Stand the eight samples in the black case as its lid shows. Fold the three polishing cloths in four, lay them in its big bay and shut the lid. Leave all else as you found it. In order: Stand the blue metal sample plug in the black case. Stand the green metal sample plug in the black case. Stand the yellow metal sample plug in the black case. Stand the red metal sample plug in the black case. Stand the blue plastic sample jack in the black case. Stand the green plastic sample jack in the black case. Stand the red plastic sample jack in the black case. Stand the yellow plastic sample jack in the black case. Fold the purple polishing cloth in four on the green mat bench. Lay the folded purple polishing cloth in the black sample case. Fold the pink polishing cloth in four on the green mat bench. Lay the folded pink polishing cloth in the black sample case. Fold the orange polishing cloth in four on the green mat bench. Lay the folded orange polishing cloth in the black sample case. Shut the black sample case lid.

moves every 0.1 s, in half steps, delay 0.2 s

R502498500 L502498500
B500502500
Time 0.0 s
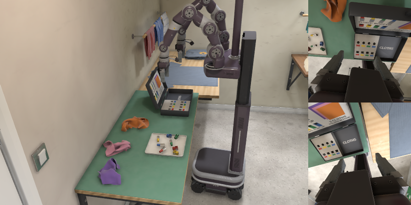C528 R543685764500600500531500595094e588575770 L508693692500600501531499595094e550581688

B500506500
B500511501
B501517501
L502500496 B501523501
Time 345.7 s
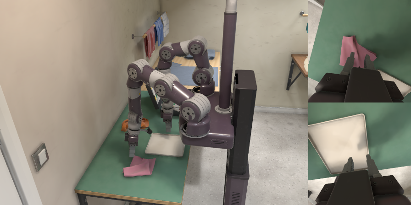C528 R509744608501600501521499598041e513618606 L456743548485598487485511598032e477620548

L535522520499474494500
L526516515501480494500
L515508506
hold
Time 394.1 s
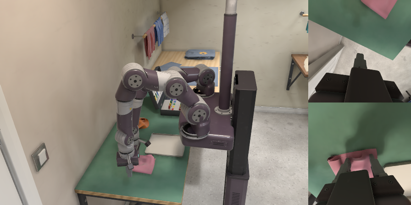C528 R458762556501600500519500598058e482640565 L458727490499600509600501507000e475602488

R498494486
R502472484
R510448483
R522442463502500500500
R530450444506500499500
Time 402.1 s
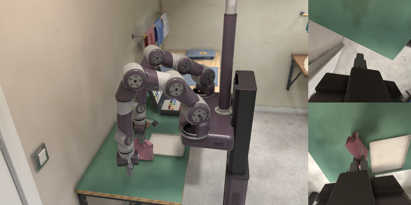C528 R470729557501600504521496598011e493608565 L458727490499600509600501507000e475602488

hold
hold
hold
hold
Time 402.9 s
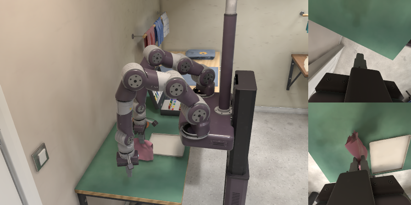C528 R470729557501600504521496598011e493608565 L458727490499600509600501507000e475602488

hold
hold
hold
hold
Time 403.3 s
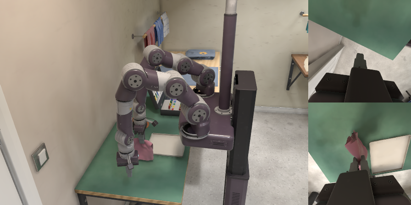C528 R470729557501600504521496598011e493608565 L458727490499600509600501507000e475602488

R513486521
R525472543
R536460566
R543456577
R546456585502500498500
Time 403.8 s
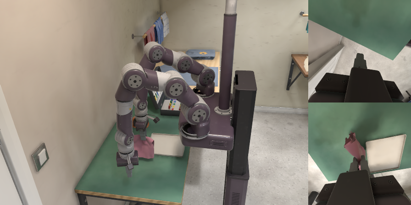C528 R474725565501600503521497598011e496602571 L458727490499600509600501507000e475602488

R547458589
R547464591504500498500
R547470593
R546476595506500497500
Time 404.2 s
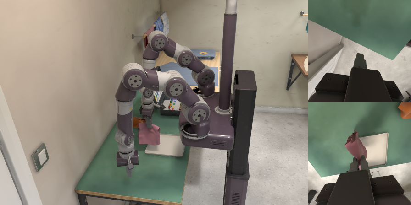C528 R483716583501600504520496598011e501593584 L458727490499600509600501507000e475602488

R546478597508502497500
R544482598
R544484598508500499500
R544486600508500499500
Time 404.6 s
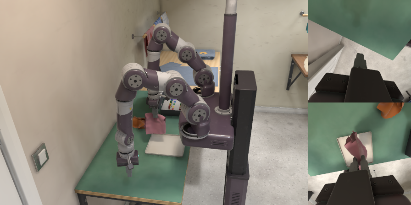C528 R492712603502600507521493598011e506588598 L458727490499600509600501507000e475602488

R542486602508500497500
R542488600508500497500
R540490602510500497500
R540490602510500499500
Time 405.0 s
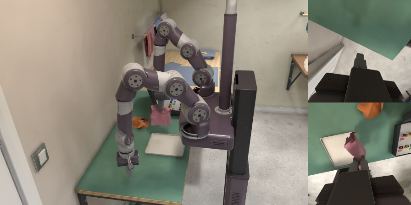C528 R500710624503599510520489597011e514586611 L458727490499600509600501507000e475602488

R540492602512500499500
R538492602512500497500
R537492604512500497500
R535494605512500497500
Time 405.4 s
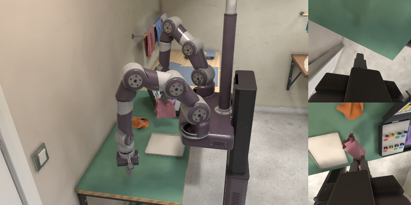C528 R508709644504599517520483596011e521586622 L458727490499600509600501507000e475602488

R535494607512500497500
R537496606512502497500
R535496607514502498500
R533496607514500498500
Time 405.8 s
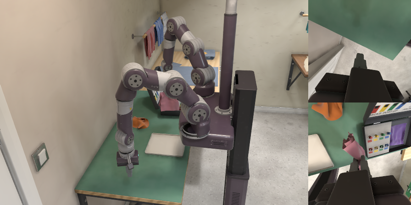C528 R515709666506597523520476595011e527589633 L458727490499600509600501507000e475602488

R533496605514500496500
R531496607514500496500
R531498607514500496500
R531500605514500496500
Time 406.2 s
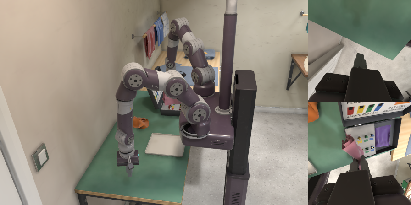C528 R522709688508595531520468593011e532593642 L458726490498600509600501507000e475602488

R528500603516500498500
R528500599514500498500
R528500599514500498500
R528502597512500497500
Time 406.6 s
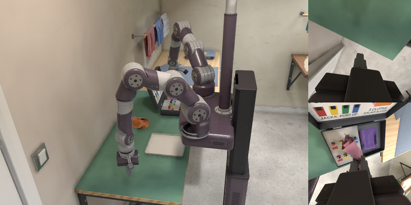C528 R528710708509592539519460590011e536599650 L458726491498600509600501507000e475602488

R525504596512500497500
R523506592512500499500
R525508590512500499500 L502500498
R524510588510500499500
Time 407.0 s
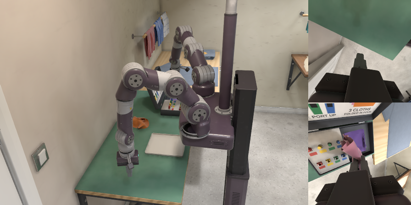C528 R532711728510589545518454587011e539608658 L458726491498600509600501507000e475602488

R522512586510500499500
R520514584510500499500
R520516580508500499500
R516524571506500499500
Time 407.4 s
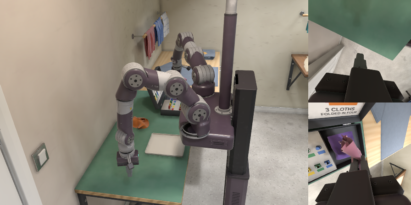C528 R537715746511586549518449584010e542621665 L458727491498600509600501507000e475602488

R515530559506500499500
R511532539
R507526521504500500500
R503514508
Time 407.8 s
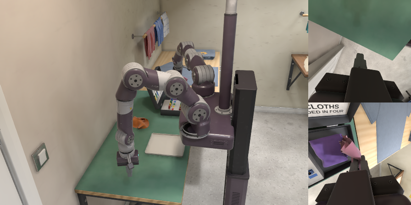C528 R539721758512585551517448583010e544637669 L458726491498600509600501507000e475602488

hold
hold
hold
hold
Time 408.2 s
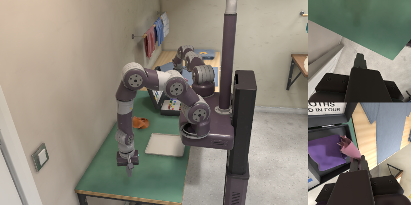C528 R540723759512584552517447583010e544640670 L458727490498600509600501507000e475602488

hold
R500496496
hold
hold
hold
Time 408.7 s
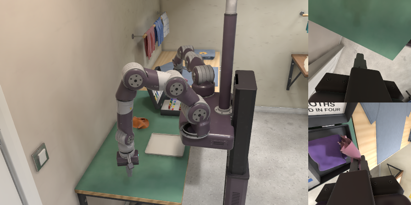C528 R539723759512585552517447583010e544640670 L458727491498600509600501507000e475602488

hold
hold
R502510498
R502522496
R500530486
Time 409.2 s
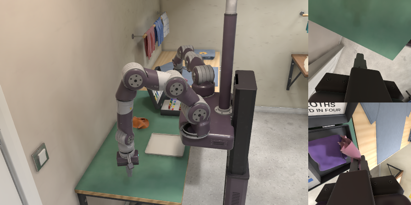C528 R539723759512585552517447583010e544641670 L458727491498600509600501507000e475602488

R497530476
R494528466
R493524461
R493524457498500500500
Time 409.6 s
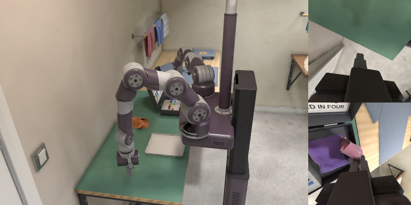C528 R539730756512584552517446583010e543642670 L458727491498600509600501507000e475602488

R491526457496500500500
R493526459496500500500
R493526461496500500500
R496520466496500502500
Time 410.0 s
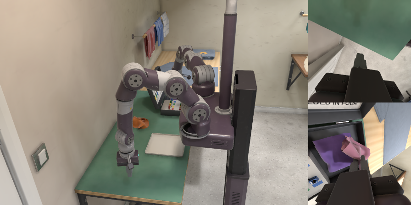C528 R537736748512585551517447583010e541640669 L458727490498600509600501507000e475602488

R497516474496500502500
R498506486498500500500
hold
R502498496
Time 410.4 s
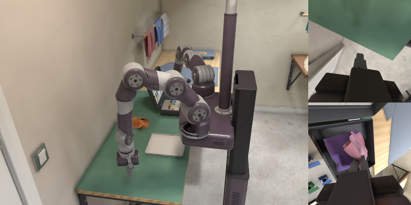C528 R536740743511586549518450584010e540640668 L458727491498600509600501507000e475602488

hold
hold
hold
hold
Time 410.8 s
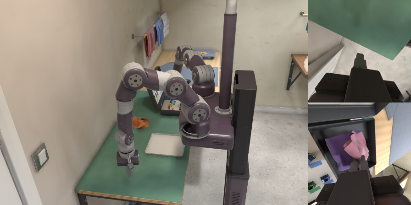C528 R536740742512586549518450585010e540640668 L458727491498600509600501507000e475602488

hold
R502498496
R499506490498500500500
R498514484
R497522476496500502500
R497526472494500503500
R496530470492500501500
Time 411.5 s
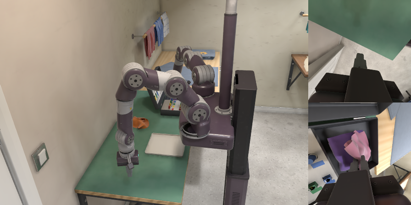C528 R535743740511587548518451585010e540641668 L458727491498600509600501507000e475602488

R496530470492500501500
R497528474492500503500
R497528476494500503500
R498522482494500503500
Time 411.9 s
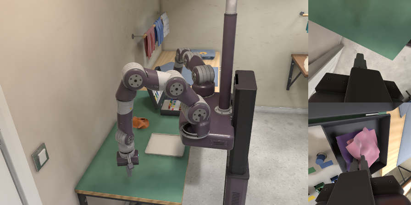C528 R534751734510590542519457588011e539644668 L458727491498600509600501507000e475602488

R498514486
R501506492
R502500496500500500500
hold
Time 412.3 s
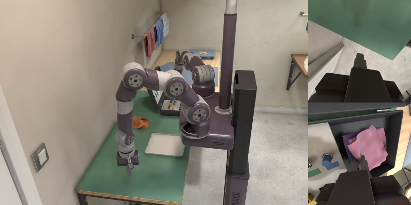C528 R534754732509591540519459589011e539646668 L458727491498600509600501507000e475602488

hold
R500498498500500500510
hold
R502496498500500500509
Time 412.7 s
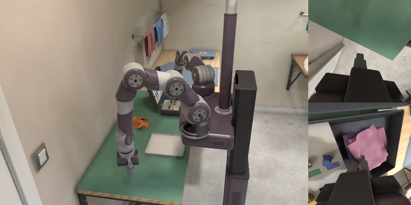C528 R534754732509591540519459589014e539646668 L458727491498600509600501507000e475602488

hold
R502496498500500500511
hold
hold
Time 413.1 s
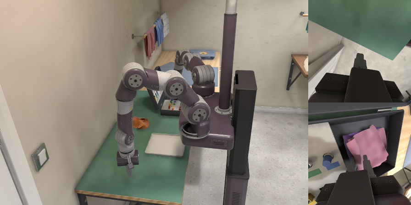C528 R534754732510591540519459589034e539646668 L458727491498600509600501507000e475602488

hold
R499486492
R498474486
R498460482
R497450478498500500500
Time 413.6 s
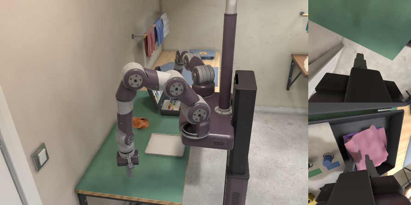C528 R534752731509591540519459589034e539643668 L458727491498600509600501507000e475602488

R495434474494500501500
R495426472492500501500
R495432474492500503500
R497446478492500503500
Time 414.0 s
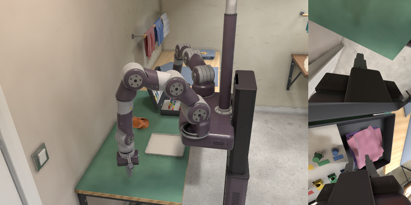C528 R533741727509592538519461590034e538630666 L458727491498600509600501507000e475602488

R501468488494500501500
hold
R502498496
hold
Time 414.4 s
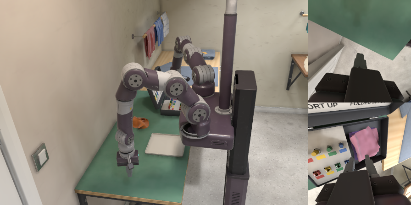C528 R532732724508594534519465592034e538623664 L458727490498600509600501507000e475602488

R499496494
R495492472496500500500
R490488447492500501500
R483482421490500503500
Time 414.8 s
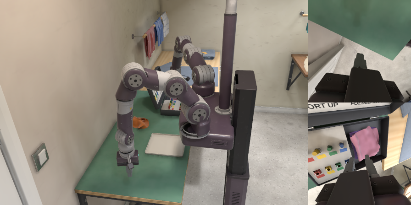C528 R532732723508594534519465592034e538622664 L458727491498600509600501507000e475602488

R476480402488500503500
R471480395486496504500
R469484393486494502500
R467490393486490502500
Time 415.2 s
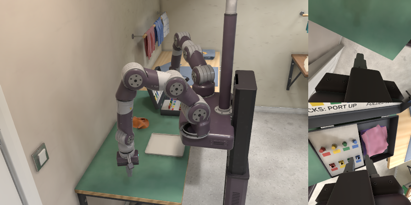C528 R527729707506596527520472594034e535612658 L458727490498600509600501507000e475602488

R463496394486488502500
R459500394486484502500
R457502394488482501500
R456506397488478501500
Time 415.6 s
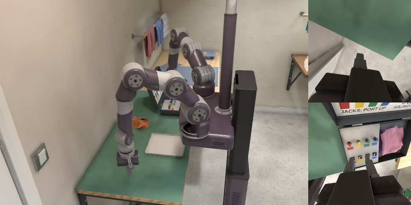C528 R519727684504598518511482598034e528606650 L458727490498600509600501507000e475602488

R452508399488476501500
R449512405490472501500
R446516416490468501500
R443520430490464501500
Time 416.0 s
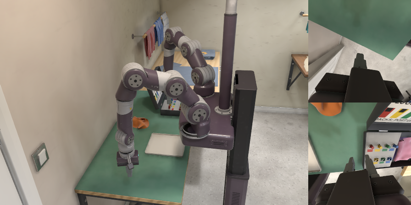C528 R508729664501599512494488599034e520605642 L458727490498600509600501507000e475602488

R445522444492464501500
R447524460494464501500
R450522472496464500500
R453524479498462500500
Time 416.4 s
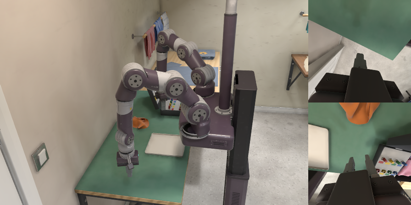C528 R496733652499600507469493595034e508608638 L458727490498600509600501507000e475602488

R452524486498462500500
R452524490498464500500
R453522491496464498500
R453522491496464498500
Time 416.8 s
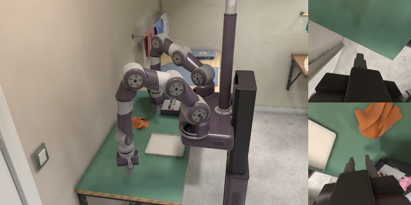C528 R487738649499600506448494585034e500614635 L458727490498600509600501507000e475602488

R455526491496466500500
R460534499498472502500
R466540504500476502500
R477538507500482500500
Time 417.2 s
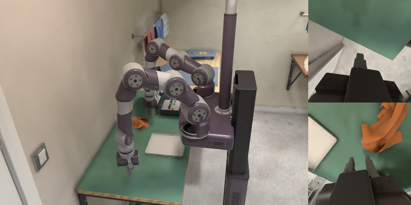C528 R477743647499600503429497570034e495621634 L458727490498600509600501507000e475602488

R485528506500490500500
R492514503500496502500
hold
R502498500
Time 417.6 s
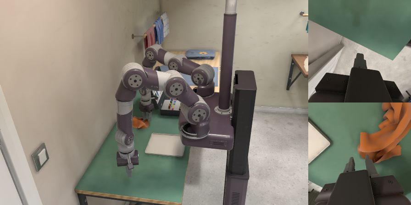C528 R472750648499600502421498562034e493628634 L458727490498600509600501507000e475602488

hold
hold
hold
R502498502
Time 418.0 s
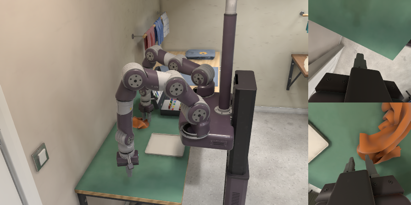C528 R472751648498600502421497562034e493628634 L458727490498600509600501507000e475602488

hold
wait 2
R502504502500494500500
R502512504500488500500
R501518506500484500500
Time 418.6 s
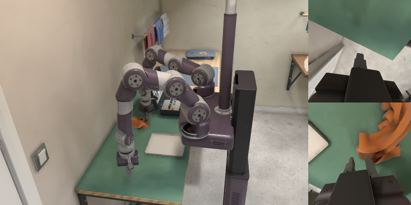C528 R472751649498600502421497561034e493628635 L458727490498600509600501507000e475602488

R501522508500480500497
R503524508500480500500
R503526508500482502500
R503528506500486502500
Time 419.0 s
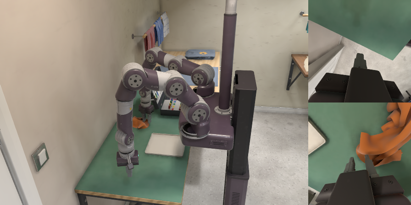C528 R472755650498600502414497551031e493633636 L458727490498600509600501507000e475602488

R502528504502490500500
R500524502
R502518500500498500500
R502508500
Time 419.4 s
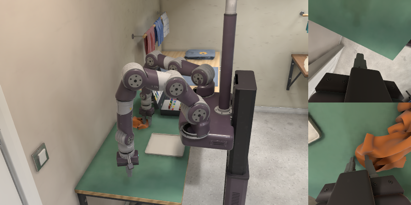C528 R472762651498600502409497542031e493639637 L458727490498600509600501507000e475602488

hold
hold
R502502500500500500500
hold
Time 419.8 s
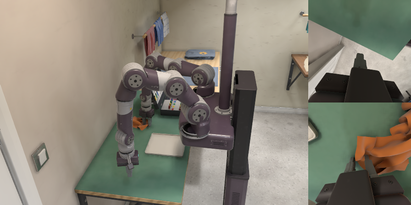C528 R472763651497600502409497542031e493640637 L458727490498600509600501507000e475602488

hold
R500502500500500500496
R498502500500500500492
R498502500500500500500
